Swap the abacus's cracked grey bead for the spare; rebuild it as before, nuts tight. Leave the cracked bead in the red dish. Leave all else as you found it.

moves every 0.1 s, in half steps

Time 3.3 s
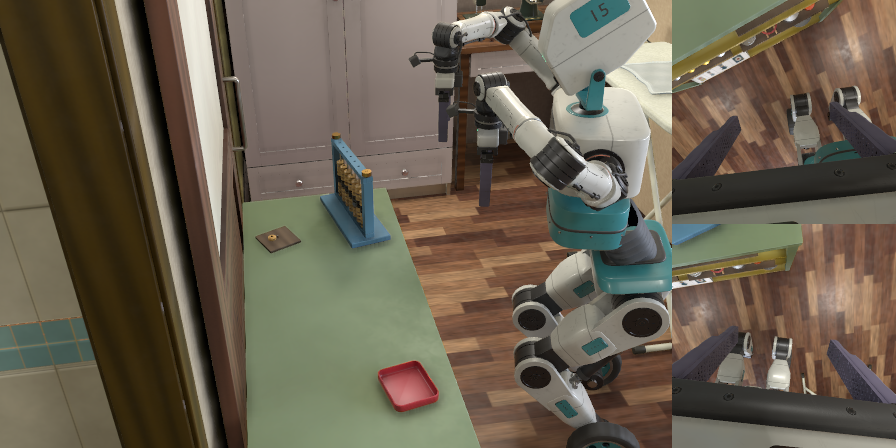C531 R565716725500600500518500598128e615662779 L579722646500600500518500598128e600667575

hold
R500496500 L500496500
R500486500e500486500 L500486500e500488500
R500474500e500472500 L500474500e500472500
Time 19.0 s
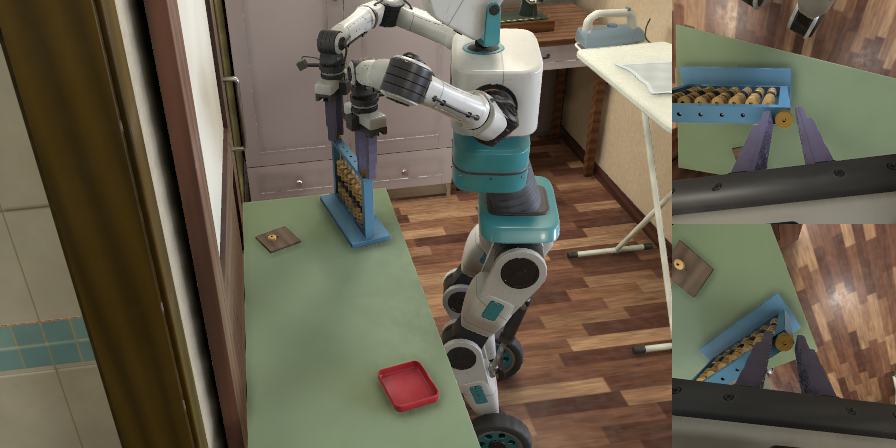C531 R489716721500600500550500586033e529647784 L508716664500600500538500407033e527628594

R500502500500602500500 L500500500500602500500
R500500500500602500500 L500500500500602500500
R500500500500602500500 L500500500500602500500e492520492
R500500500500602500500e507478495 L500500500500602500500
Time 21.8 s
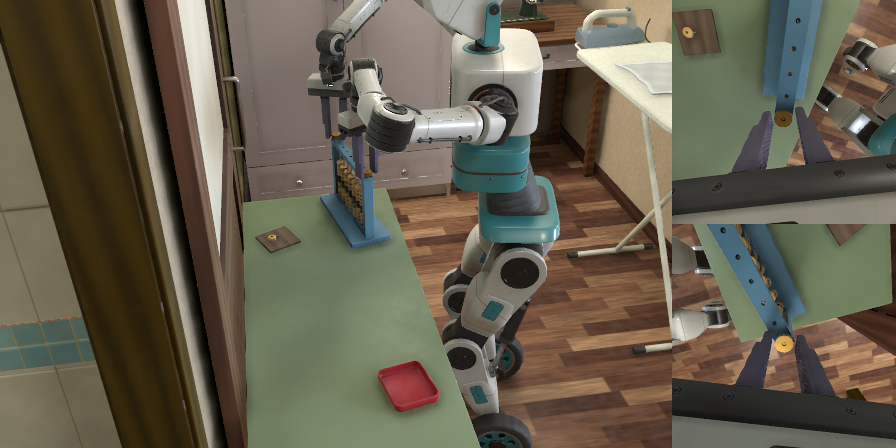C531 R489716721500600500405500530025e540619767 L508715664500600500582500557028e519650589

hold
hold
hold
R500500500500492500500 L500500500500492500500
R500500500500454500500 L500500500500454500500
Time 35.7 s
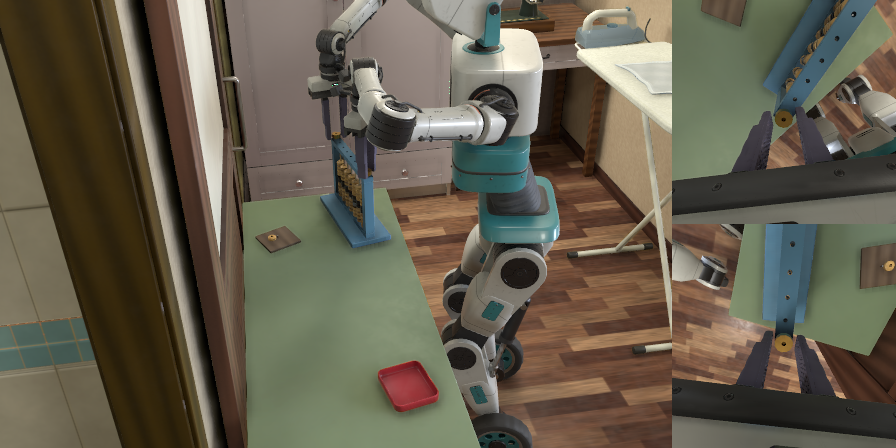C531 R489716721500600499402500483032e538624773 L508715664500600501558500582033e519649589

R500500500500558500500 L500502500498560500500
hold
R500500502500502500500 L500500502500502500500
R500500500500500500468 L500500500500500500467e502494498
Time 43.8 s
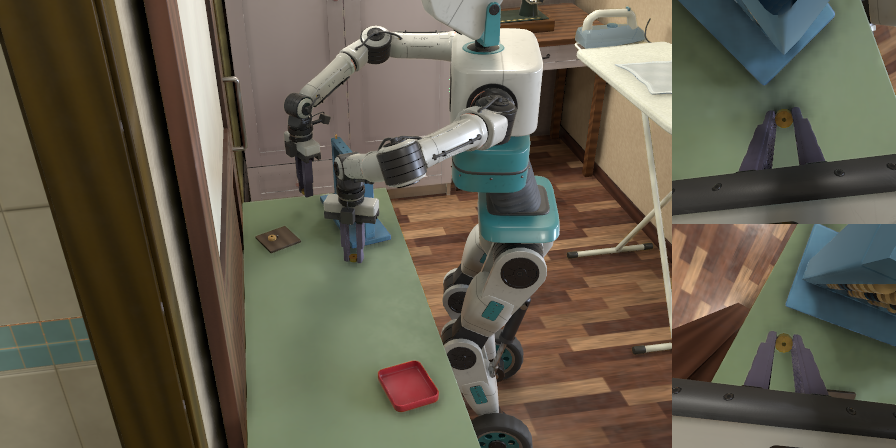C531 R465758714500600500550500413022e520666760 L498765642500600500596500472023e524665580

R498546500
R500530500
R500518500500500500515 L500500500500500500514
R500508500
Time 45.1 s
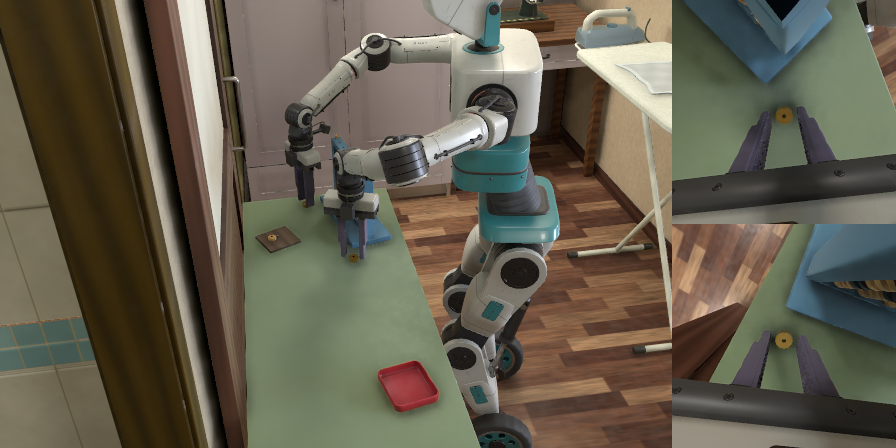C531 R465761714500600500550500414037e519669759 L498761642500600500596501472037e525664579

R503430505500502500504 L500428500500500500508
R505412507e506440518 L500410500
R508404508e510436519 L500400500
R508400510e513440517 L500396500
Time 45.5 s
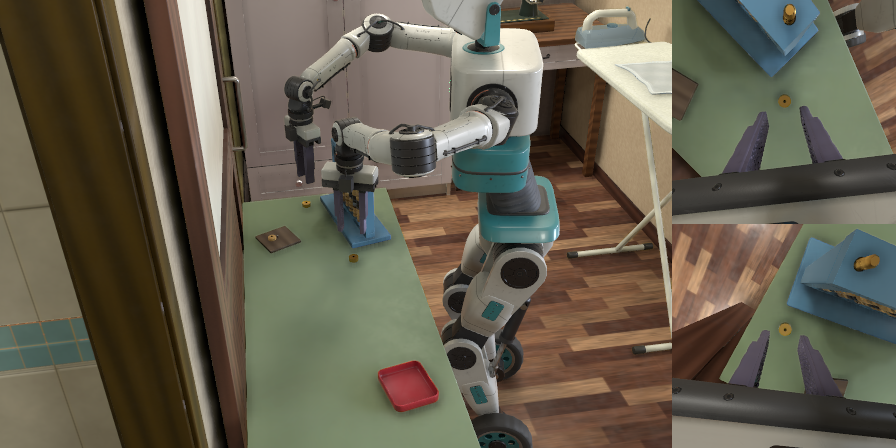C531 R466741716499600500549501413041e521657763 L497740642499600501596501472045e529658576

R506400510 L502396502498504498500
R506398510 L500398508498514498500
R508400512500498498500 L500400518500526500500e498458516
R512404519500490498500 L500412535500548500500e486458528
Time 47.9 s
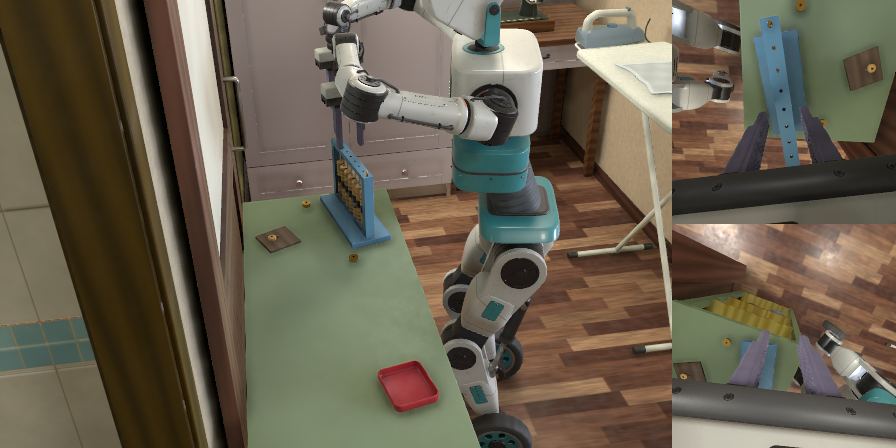C531 R494707755500600500595500532041e548642807 L499709693500600500405500469045e507646618

L500512498
L500526500500498500500
L500534500
L500536500
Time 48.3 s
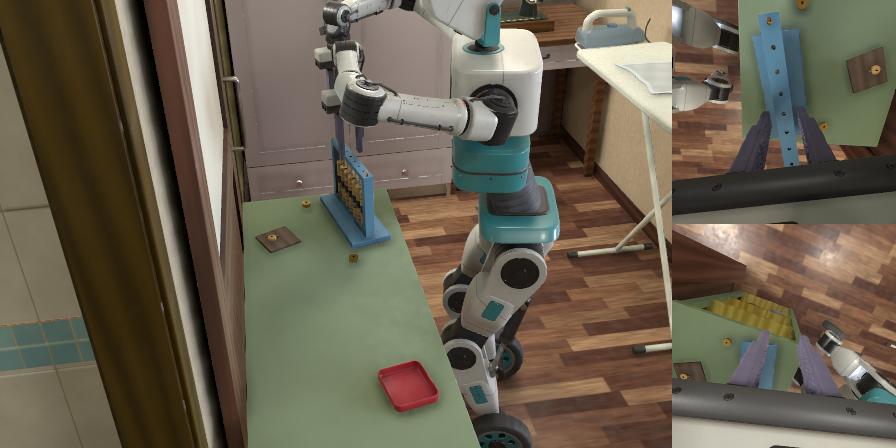C531 R494707755500600500595500532041e548642807 L499715692500600500405500468037e506649618

L502532500
L500526500
L500514500
hold
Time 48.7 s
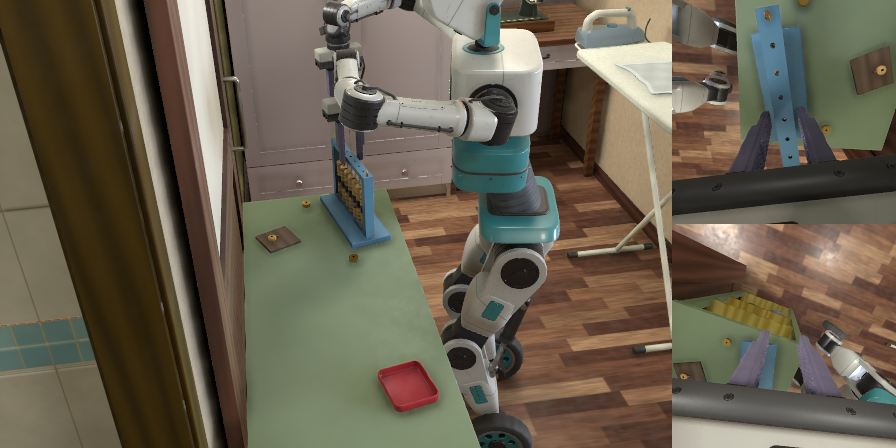C531 R494707755500600500595500532041e548642807 L499719692500600500405500468037e506651618

hold
L500500500500500500463
hold
hold
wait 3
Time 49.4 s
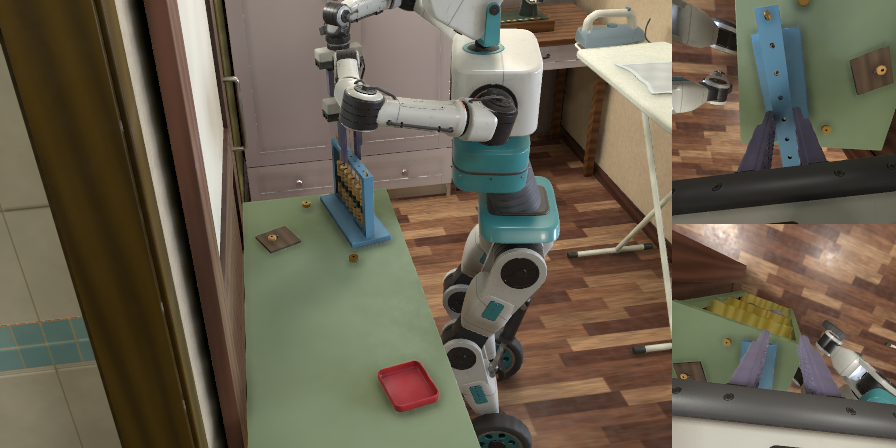C531 R494707755500600500595500532041e548642807 L499720692500600500405500468025e506651618

hold
hold
L500490500
L500478500
L500470500
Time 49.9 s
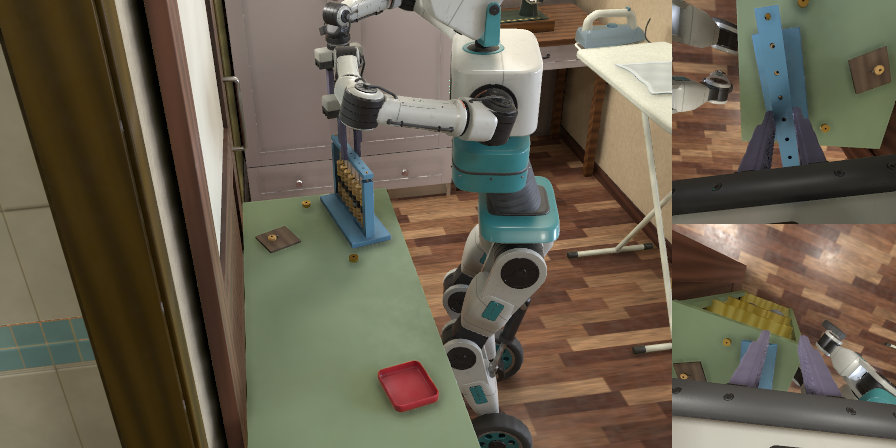C531 R494707755500600500595500532041e548642807 L499716692500600500405500468025e506650618

L500468498
L498466498
L495468493500502500500
L485476474500504500500
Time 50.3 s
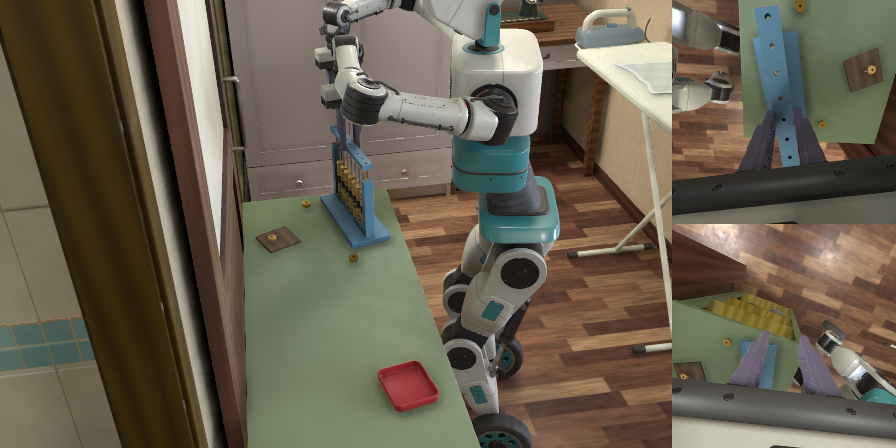C531 R494707755500600500595500532041e548642807 L498709691500600500405500469025e507647617

L473486455500506500500
R498500500 L463494434500510500500e516502446
L454498420500512500500
L451508415500514500500
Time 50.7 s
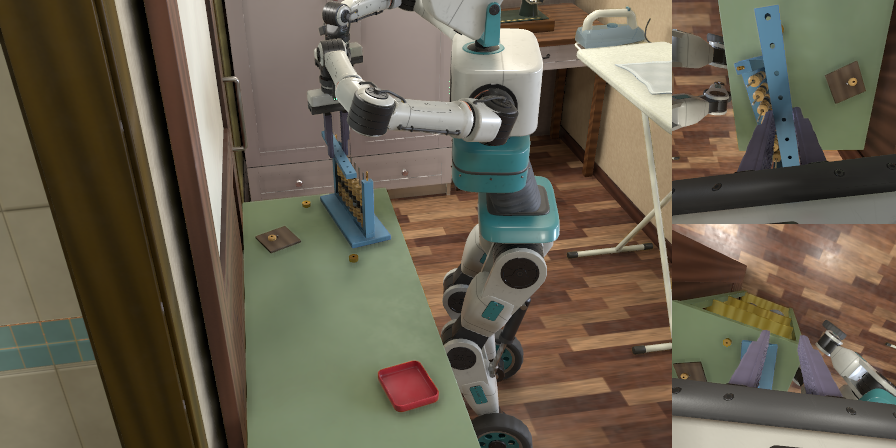C531 R493707755500600500595500532041e548642807 L489708676500600501403500477025e510648606

L451522415498516500500
L459548427498516500500
L468570444498516500500
L475586457500514502500
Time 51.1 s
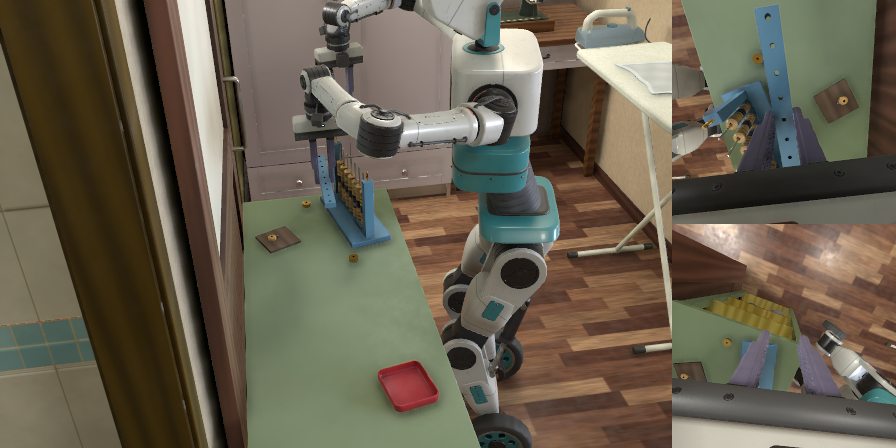C531 R493707755500600500595500532041e548642807 L481720661501600500401501489025e514656595

L479592465500514502500
L483594467500514500500e506538483
L482594469500514500500e508532483
L482594469500514502500
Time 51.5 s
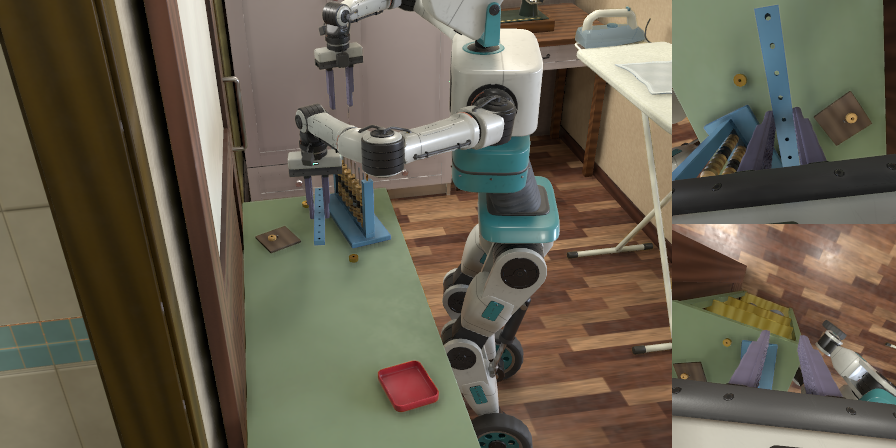C531 R493707755500600500595500532041e548642807 L477742654501600500400501500025e515665590

L482592469500512502500
L485584474500510500500
L490574481500508500500
L494558492
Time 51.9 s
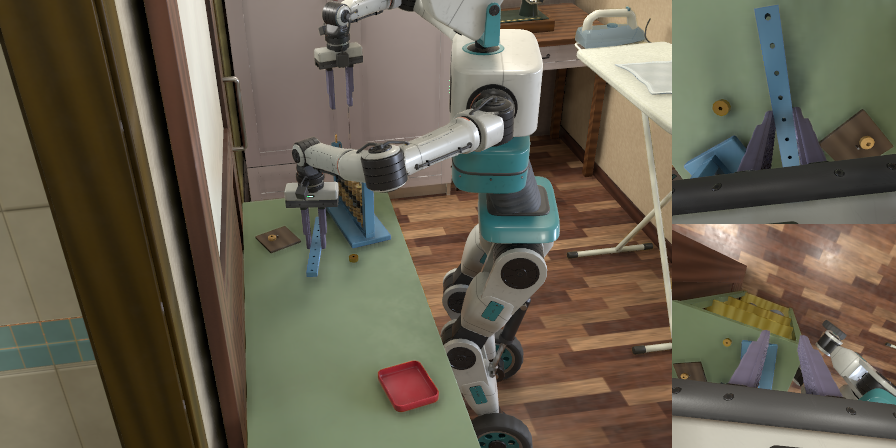C531 R493707755500600500595500532041e548642807 L474760648501600500400501507025e516673590

L498542498
L502528500
L500518500502500500514
L500508500
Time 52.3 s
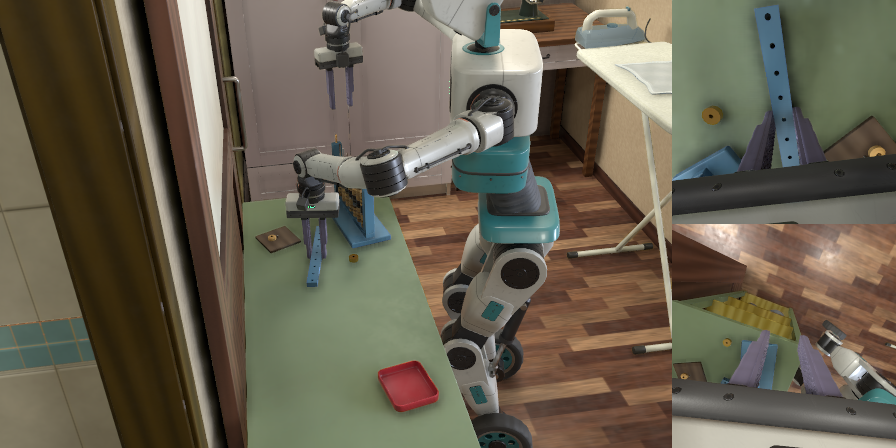C531 R493707755500600500595500532041e548642807 L474766648500600500400500507025e516676590

L500502500500500500500
hold
hold
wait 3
L500488500
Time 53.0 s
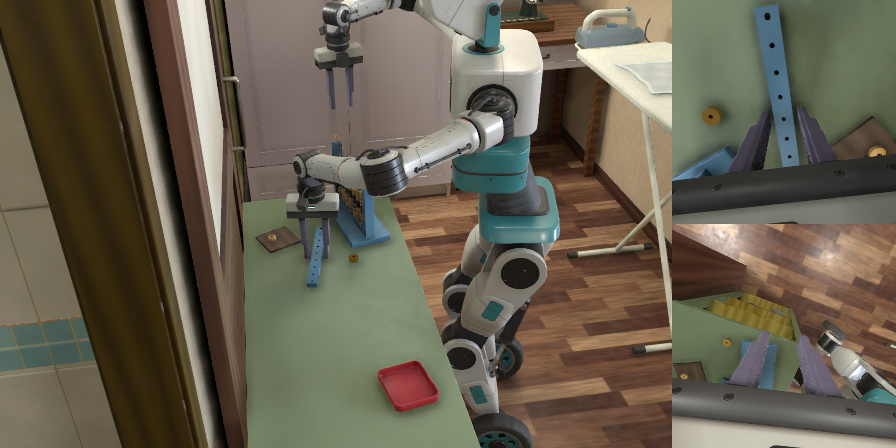C531 R493707755500600500595500532041e548643807 L474766649500600500400500507039e516676590

R500500498 L502474498
R503500488 L512458494500498500500
R504500472 L525446489500494500500
R505502448 L546440479500490500500
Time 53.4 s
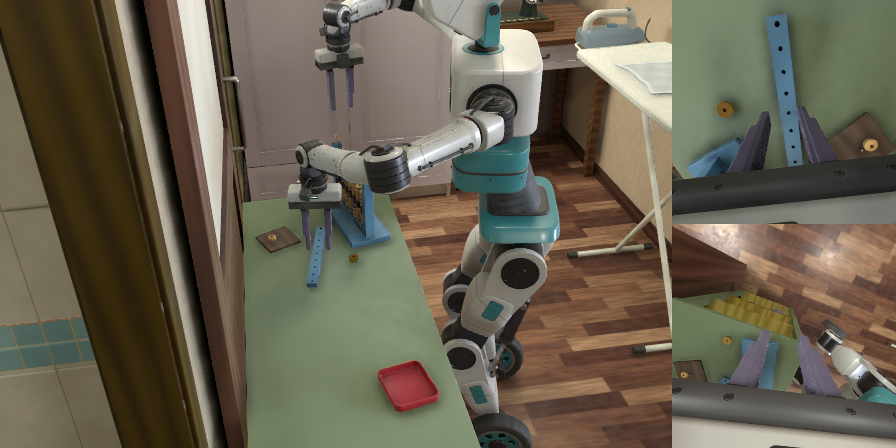C531 R494707752500600500595500532041e546642806 L477757647500600500400500505039e518673587

R508502426e482496482 L563438473500488500500e541468452
R510502408e464482449 L571438469500488500500
R510502400 L572438469498486498500
R511502398 L572440469498486498500
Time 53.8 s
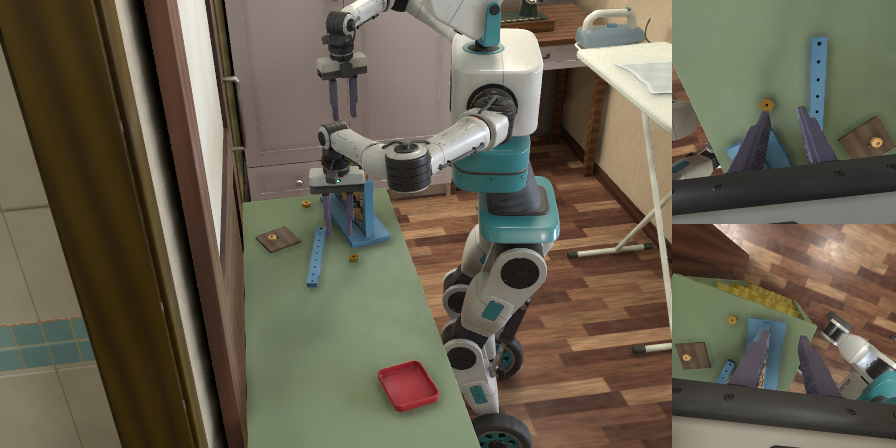C531 R496708733500600501595500532041e539639794 L491743641499600500400499495039e528667576

R510504400 L571440469500486498500
R510504400 L571438469500486498500
R512502398 L572438469498486498500
R512502398e475490419 L572438469498486498500
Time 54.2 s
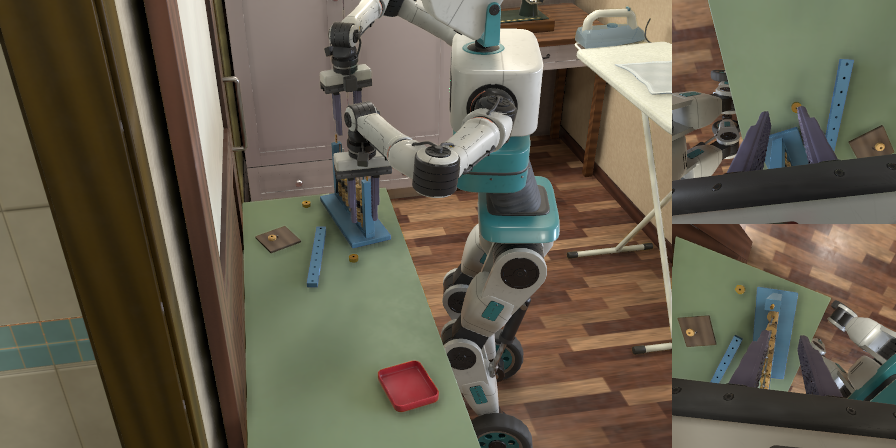C531 R498709710500600501595500532041e531638778 L507729634499600500401499485039e541664567

R510502400e480492416 L572438471500486498500
R510502408e485498421 L572438469500486498500
R510504418e489502430 L571440469498486498500
R505502442e495500450 L563444473498488498500
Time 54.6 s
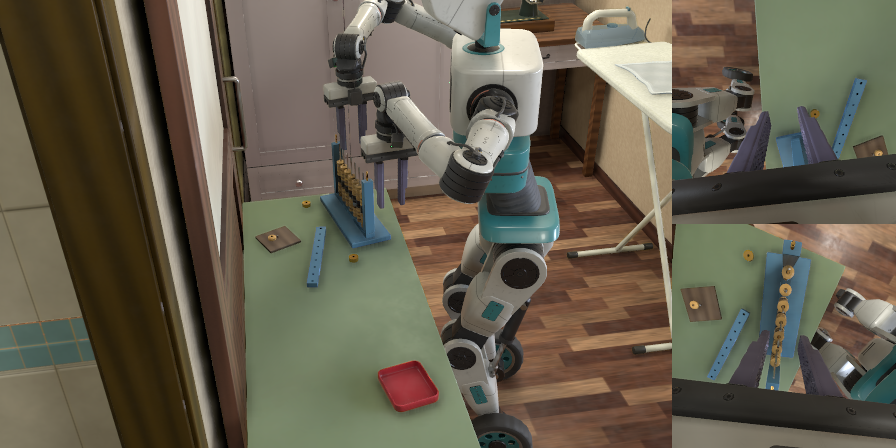C531 R501709690500600501595500532041e527637760 L523716627499600500403499474039e555664561

R502500466 L557450476501490496500
R501500486 L541464482501492496500
L523478491
R500500500 L509490496498498498500
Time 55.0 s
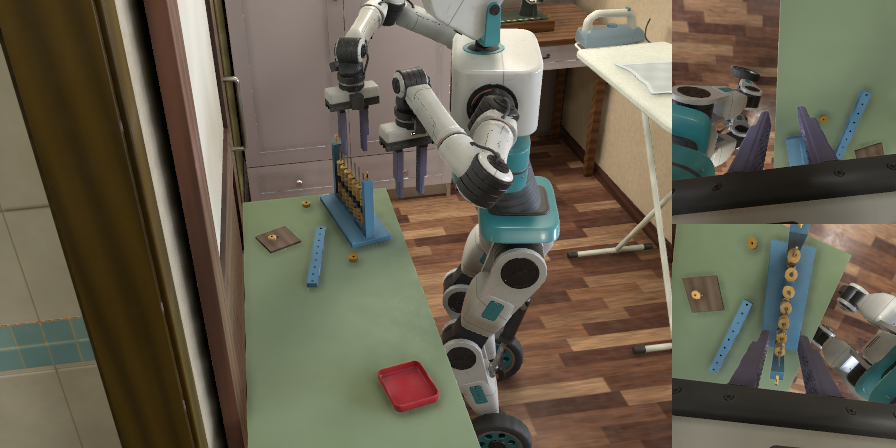C531 R501709685500600500595500532041e527637755 L532707623500600500405500469039e561666559

L502496498
hold
hold
R500512500500498500494
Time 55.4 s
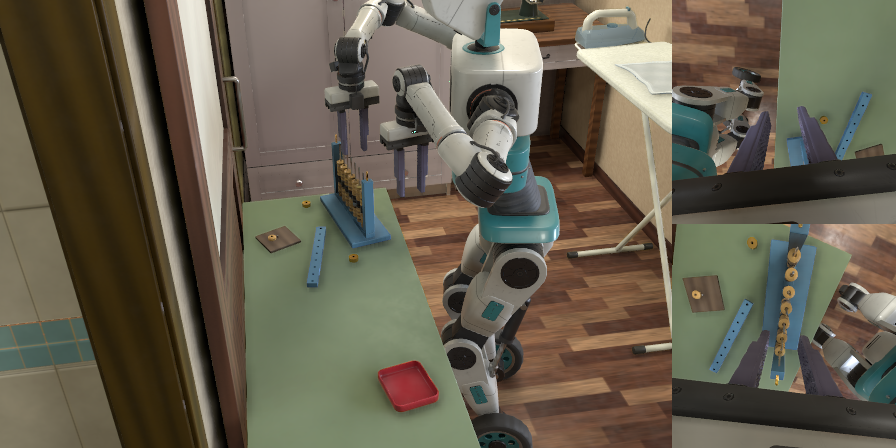C531 R501709685500600500595500532041e527637755 L532707623500600500405500468039e561665559

R500526502
R500546502500500500500
R498566502
R500578500
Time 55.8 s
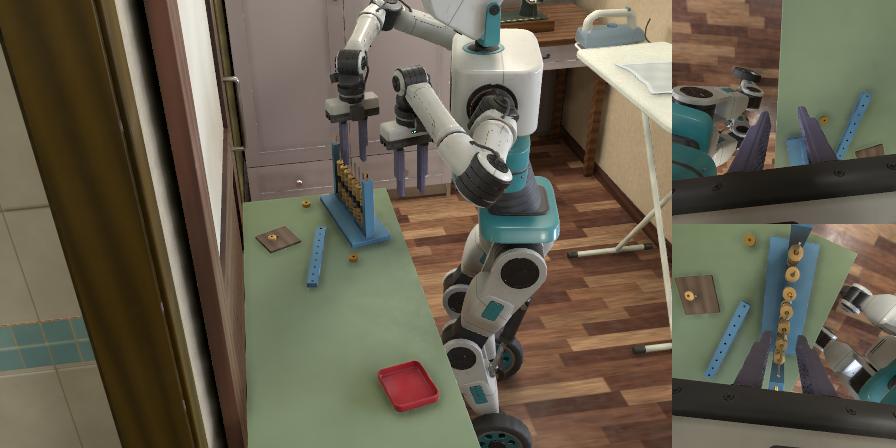C531 R501719685500600500595500532035e525641756 L532707623500600500405500468039e561665559

R500584500
R500586500
R500582500
R500568500
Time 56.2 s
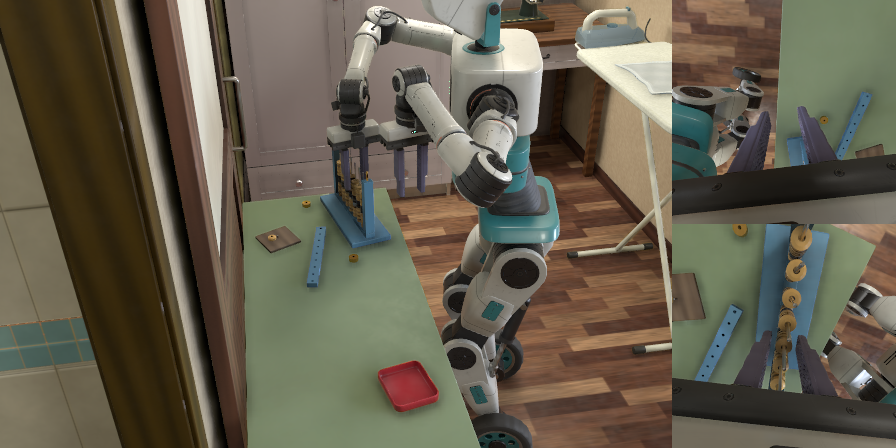C531 R501738685500600500595500532035e522650754 L532707623500600500405500468039e561665559

R500552500
R500536500
R500524500
R500512500
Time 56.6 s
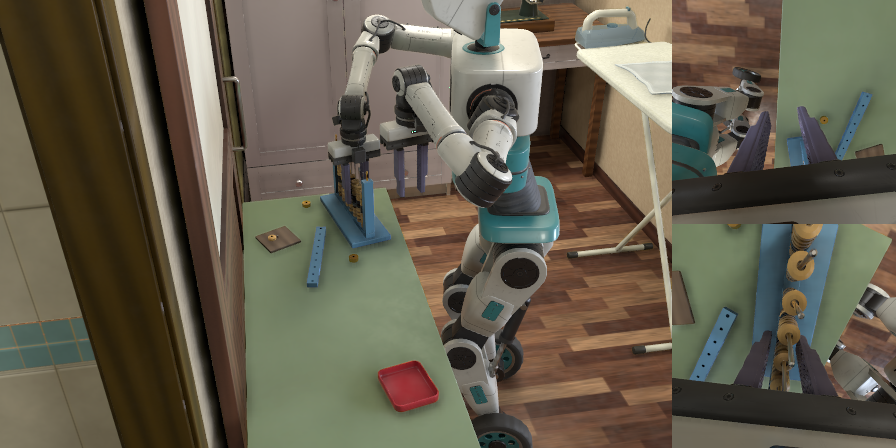C531 R501747685500600500595500532035e521655753 L532707623500600500405500468039e561665559

R500504500
hold
R500500500500500500465
hold
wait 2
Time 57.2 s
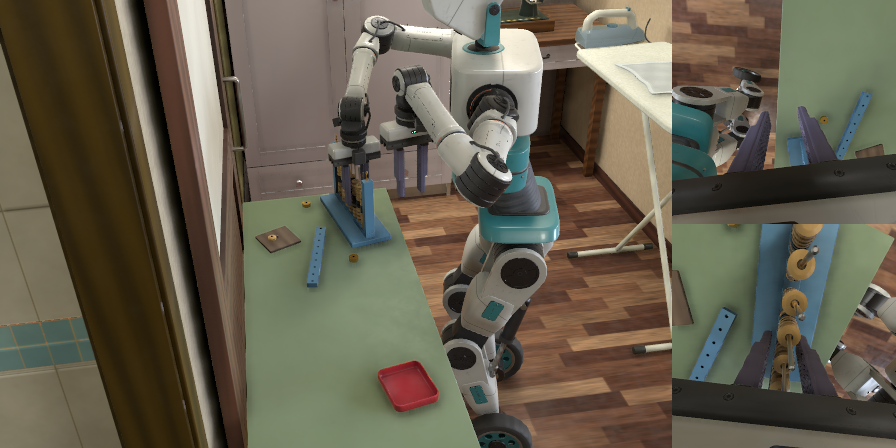C531 R501748685500600500595500532030e521655753 L532707623500600500405500468039e561665559

hold
hold
hold
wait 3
R500488500
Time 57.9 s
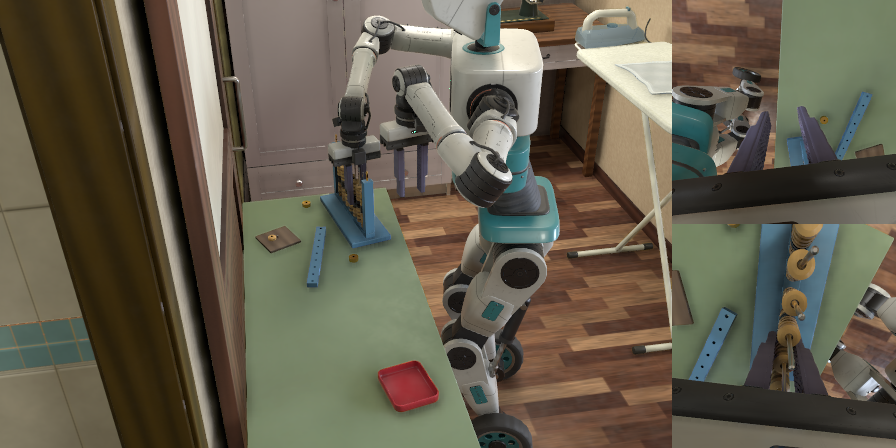C531 R501747685500600500595500532022e521655753 L532707623500600500405500468039e561665559

R500474500
R500458500
R500446500e508466502
R500440500
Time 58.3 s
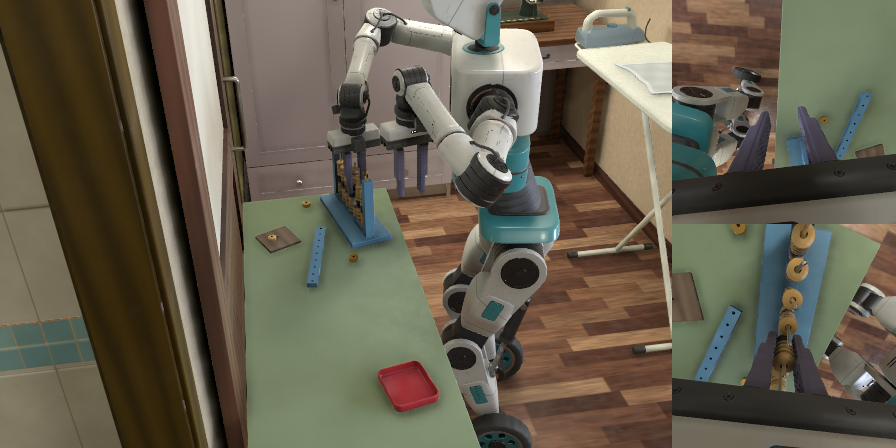C531 R501737685500600500595500532022e522650754 L532707623500600500405500468039e561665559

R500440498
R500440500
R500440500
R500440500
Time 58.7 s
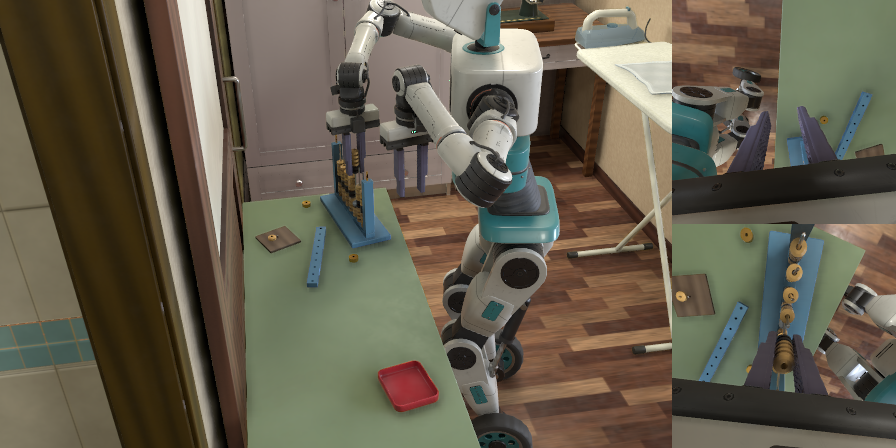C531 R501724685500600500595500532022e524644755 L532707623500600500405500468039e561665559

R500440500
R500442502
R501444504 L500500502
R508452518 L495502511
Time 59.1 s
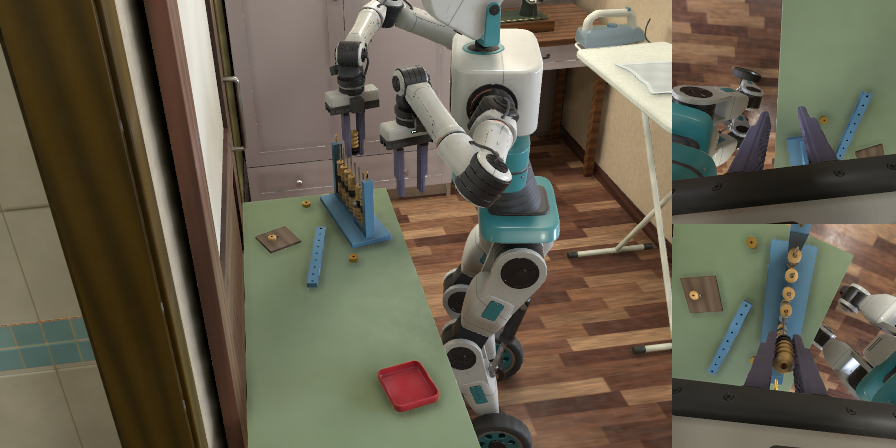C531 R501711686500600500595500532022e526638756 L532707624500600500405500468039e561665559

R516466540 L490502525
R526484567 L477502546
R534496587e524486587 L467502566
R538500597e530488593 L459502581e407454549
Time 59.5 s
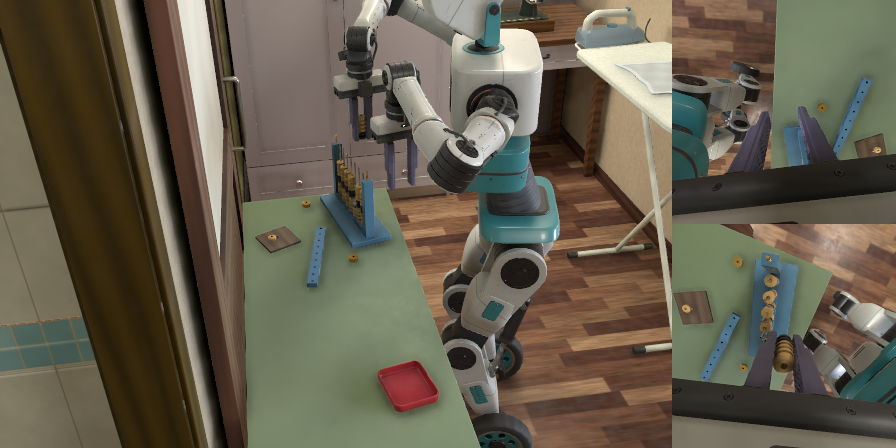C531 R507707702499600500595501532022e530634771 L527708635501600499405500468039e548660564

R540500597e535496592 L456502588e406454561
R538500595e541502591 L453502590
R536502594e546506588 L453502590
R536500588 L455502590
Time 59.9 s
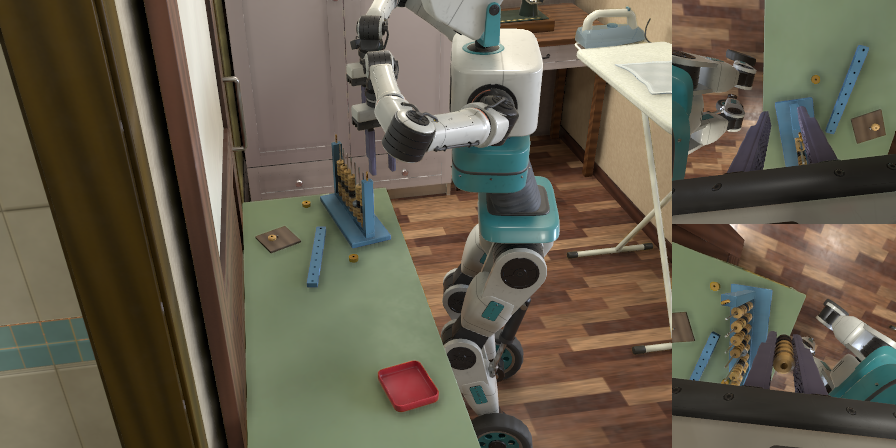C531 R516707723499600499595501532022e539634792 L516708655501600499405501468039e528651579

R532500579 L455504590
R522500556 L453504590
R513500534 L454502588
R505500515 L457502581
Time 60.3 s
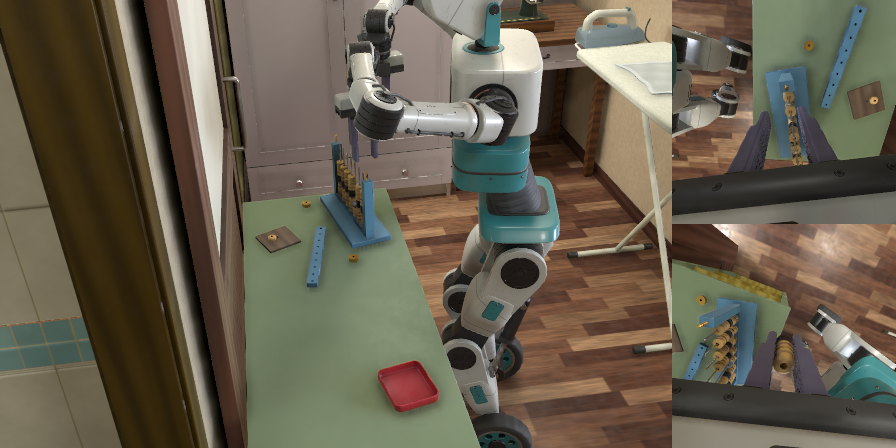C531 R520707734500600500595500532022e547637803 L507709675501600499405501468039e514648599

L462502571
L472502551e483492547
L483500531
R502500498 L493498515
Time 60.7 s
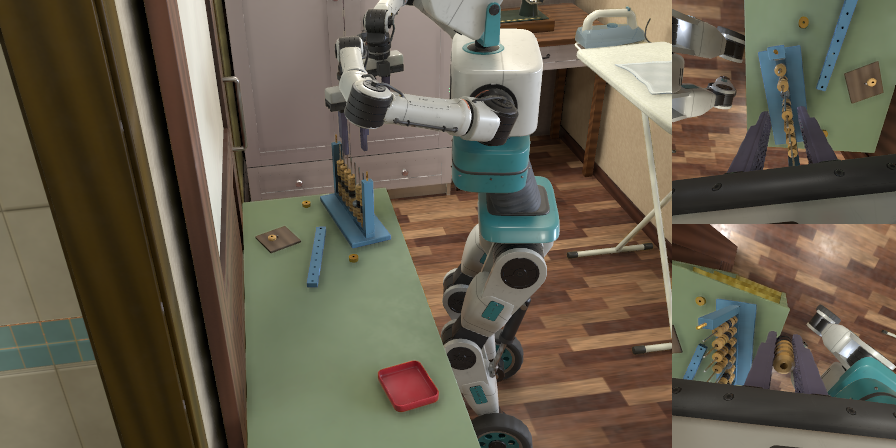C531 R520707734500600500595500532022e548637804 L502709685501600499405500468039e509646611

L497500503
hold
hold
hold
hold
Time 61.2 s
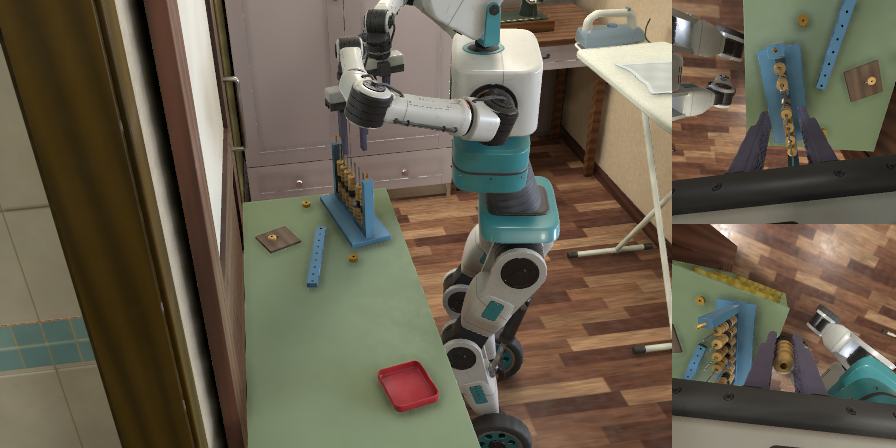C531 R521707734500600500595500532022e548637804 L501709685500600500405500468039e509646611

L500510500500500500495
L500526500
L500548498
L500566498
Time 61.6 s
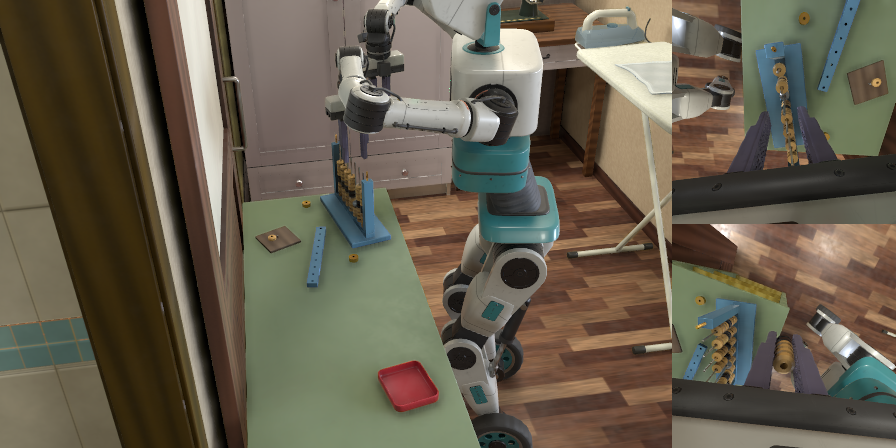C531 R521707734500600500595500532022e548637804 L501717685500600500405500468034e508649610

L500578500
L500586500
L500588500
L500584500
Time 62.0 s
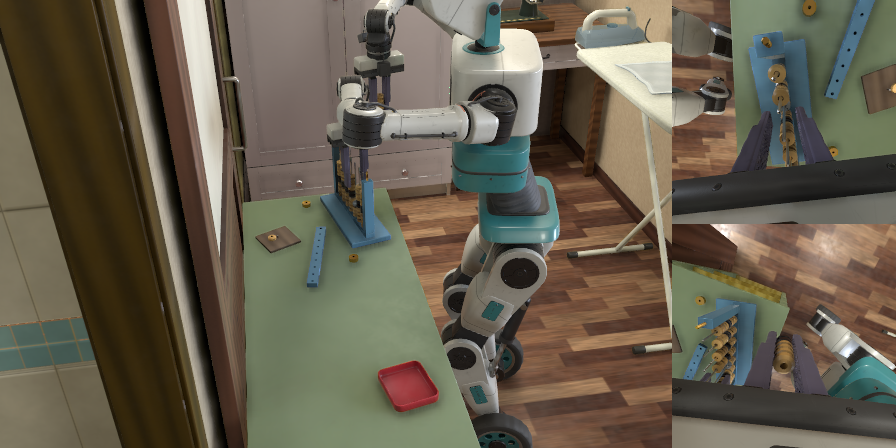C531 R520707734500600500595500532022e548637804 L501736685501600499405500468034e506658611

L500570500e495528503
L500554500
L500536500
L500524500
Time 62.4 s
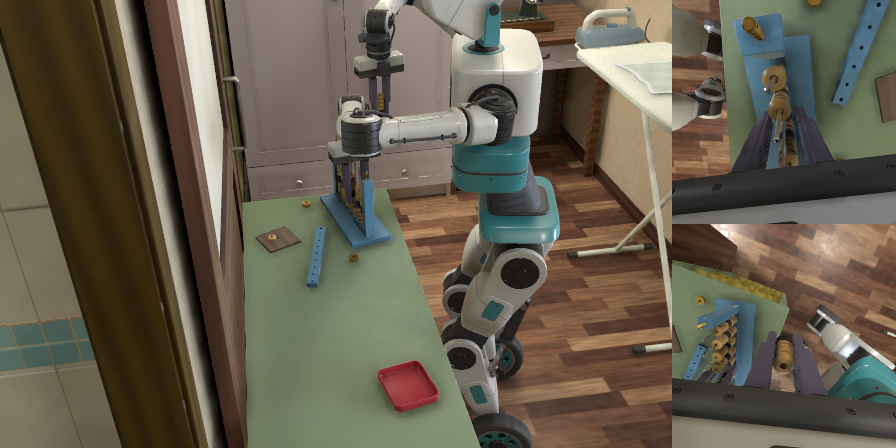C531 R521707734500600500595500532022e548637804 L501747685501600500405500468034e505664612

L500518500
L500516500
hold
L500502500
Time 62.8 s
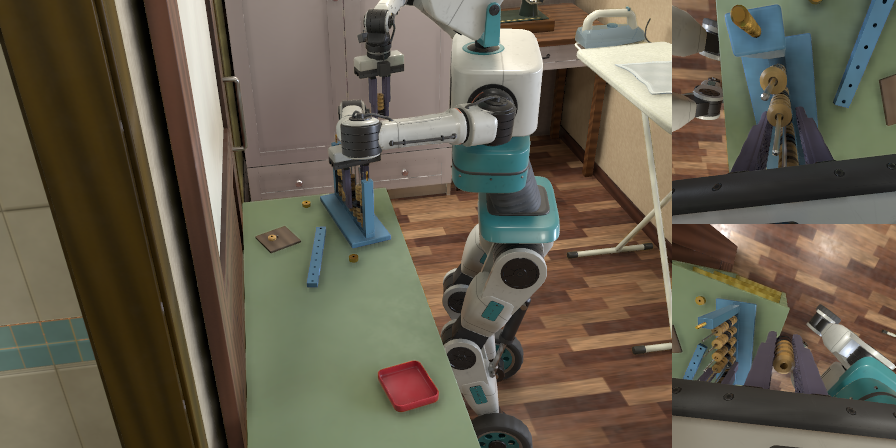C531 R520707734500600500595500532022e548637804 L501750685500600500405500468034e505666612

L500500500500500500482
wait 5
L500500500500500500494
hold
hold
